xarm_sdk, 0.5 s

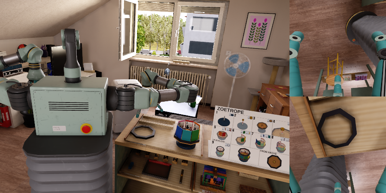R 378 -351 1044, 0 0 -100, -88 -48 0, 142, tips 0 -107 129, 94 54 130, -93 54 131. L 355 281 1162, 0 0 -100, 0 -100 0, 142, tips 0 82 147, 71 -41 147, -71 -41 147. Base. Camera -808 -203 1588, 93 -11 -34, -10 -99 6
right.set_servo_cartesian([377.9, -350.7, 1044.3, -179.9, 0.1, -61.5])
right.set_gripper_position(850)
right.move_thumb(0.0, -107.1, 128.6)
right.move_index(93.7, 54.2, 130.2)
right.move_middle(-92.8, 53.7, 130.6)
left.set_servo_cartesian([355.2, 280.5, 1161.5, 180.0, 0.1, 0.0])
left.set_gripper_position(850)
left.move_thumb(0.0, 82.0, 146.6)
left.move_index(71.1, -41.1, 146.5)
left.move_middle(-71.1, -41.0, 146.5)
base.move(0.0, 0.0, 0.0)

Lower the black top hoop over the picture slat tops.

right.set_servo_cartesian([377.3, -350.3, 950.1, -179.9, 0.1, -61.5])
right.move_thumb(0.0, -98.4, 136.0)
right.move_index(87.4, 49.8, 134.0)
right.move_middle(-86.5, 49.8, 134.5)
left.set_servo_cartesian([355.2, 280.4, 1161.6, 180.0, 0.1, 0.0])
base.move(-0.1, -0.2, 0.0)
